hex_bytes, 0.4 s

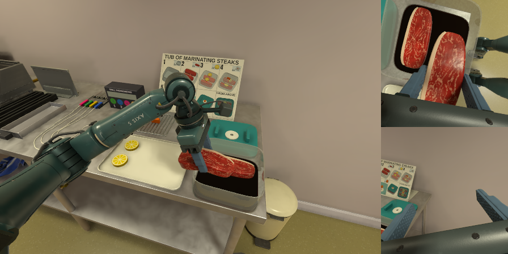R 410 141 229, 8 13 99, 93 -36 -3, 110. L 42 364 329, 32 94 -10, -29 -1 -96, 61. Base. Head 14 38. Camera 1329, 0 61 79, 100 0 0

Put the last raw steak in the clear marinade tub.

800800800800800800000A858068EE7F07F281874C800800800800800
